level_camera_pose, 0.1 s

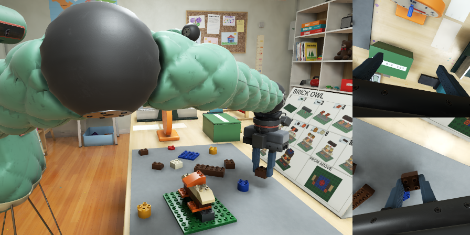R 244 297 632, 0 100 0, 70 0 -72, 30. L 71 64 1204, 0 100 0, -26 0 97, 110. Camera 358, 0 22 98, 100 1 0
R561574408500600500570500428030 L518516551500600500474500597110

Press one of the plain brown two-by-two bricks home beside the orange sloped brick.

R556565404500600500578500437021
